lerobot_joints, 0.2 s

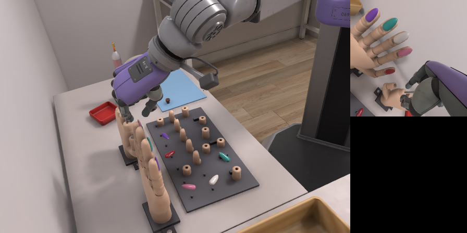R joints 16 91 224 -34 -64 20, 781 -309 957, -23 -32 -92, 81 -58 0, 1, tips 15 33 121, 16 65 122, 7 32 71, -8 29 64, -17 31 56. Torso joints 630. Base. Camera 1126 35 1312, -64 -47 -61, -52 85 -11
{"j1.pos": 15.7, "j2.pos": 91.5, "j3.pos": 224.4, "j4.pos": -34.0, "j5.pos": -64.0, "j6.pos": 19.6, "grip.pos": 1, "thumb_x.pos": 15.2, "thumb_y.pos": 32.8, "thumb_z.pos": 120.9, "index_x.pos": 15.7, "index_y.pos": 64.7, "index_z.pos": 122.2, "middle_x.pos": 6.8, "middle_y.pos": 32.0, "middle_z.pos": 70.5, "ring_x.pos": -8.1, "ring_y.pos": 28.6, "ring_z.pos": 64.4, "little_x.pos": -17.4, "little_y.pos": 30.8, "little_z.pos": 56.2, "t1.pos": 630.0, "forward.pos": 0.0, "left.pos": 0.0, "turn_left.pos": 0.0}

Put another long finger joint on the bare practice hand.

{"j1.pos": 13.8, "j2.pos": 92.2, "j3.pos": 187.7, "j4.pos": -37.7, "j5.pos": -66.6, "j6.pos": 19.9, "grip.pos": 7, "thumb_x.pos": 15.2, "thumb_y.pos": 27.8, "thumb_z.pos": 121.9, "index_x.pos": 15.7, "index_y.pos": 67.7, "index_z.pos": 123.2, "middle_x.pos": 6.8, "middle_y.pos": 33.0, "middle_z.pos": 77.5, "ring_x.pos": -8.1, "ring_y.pos": 29.6, "ring_z.pos": 71.4, "little_x.pos": -17.4, "little_y.pos": 30.8, "little_z.pos": 64.2, "t1.pos": 629.9, "forward.pos": 0.2, "left.pos": 0.1, "turn_left.pos": 0.0}
